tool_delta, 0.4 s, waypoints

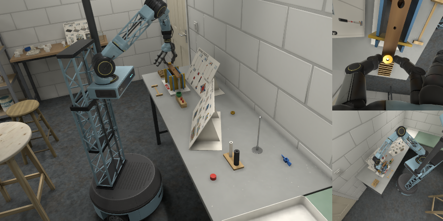R -62 849 2185, -2 100 1, -91 -1 -42, 26, tips 0 -25 176, 30 124 157, 0 24 178, -30 124 157. Base. Camera 1034, -6 52 85, 99 11 0

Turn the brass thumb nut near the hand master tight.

R500501501501499571483t500510496i500487510m500482493r500488509 B500500500
